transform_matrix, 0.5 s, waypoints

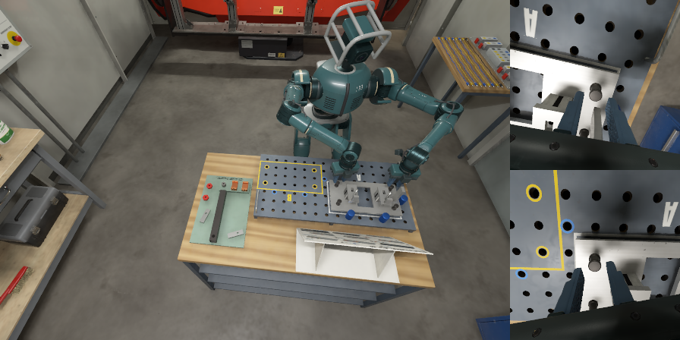R 490 -49 936, 0 1 -100, -15 99 1, 32. L 519 198 936, 0 0 -100, 11 99 0, 32. Base. Camera 1113 -424 1915, -57 -2 -82, 0 100 -3
right matrix: -0.989 -0.148 0.001 0.490 -0.148 0.989 0.005 -0.049 -0.001 0.005 -1.000 0.936; gripper: 0.032
left matrix: -0.994 0.110 0.003 0.519 0.110 0.994 -0.001 0.198 -0.003 -0.001 -1.000 0.936; gripper: 0.032
base: 0.000 0.000 0.000

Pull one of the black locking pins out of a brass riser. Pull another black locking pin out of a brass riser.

right matrix: -0.989 -0.147 0.001 0.491 -0.147 0.989 0.006 -0.049 -0.002 0.005 -1.000 0.904
left matrix: -0.994 0.109 0.002 0.519 0.109 0.994 -0.001 0.199 -0.003 -0.001 -1.000 0.904
